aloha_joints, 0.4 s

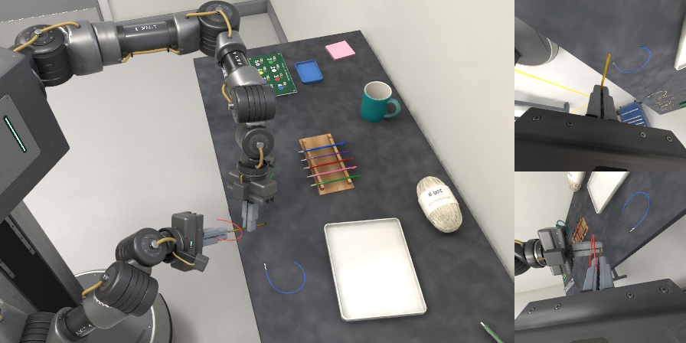R joints 38 -7 -35 97 -69 -52 118, 513 166 151, 35 74 -57, 25 -66 -71, 2. L joints 81 51 -92 102 -55 6 33, 545 240 103, 14 -49 -86, 93 -22 28, 2. Torso joints 798. Camera 857 -299 1081, -29 55 -78, 90 44 -3
[1.419, 0.890, -1.599, 1.772, -0.954, 0.099, 0.570, 0.02, 0.657, -0.128, -0.603, 1.688, -1.206, -0.905, 2.059, 0.02, 0.798]

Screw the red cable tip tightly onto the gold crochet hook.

[1.418, 0.890, -1.600, 1.771, -0.954, 0.098, 0.572, 0.00, 0.635, -0.157, -0.549, 1.681, -1.251, -0.923, 2.691, 0.00, 0.798]
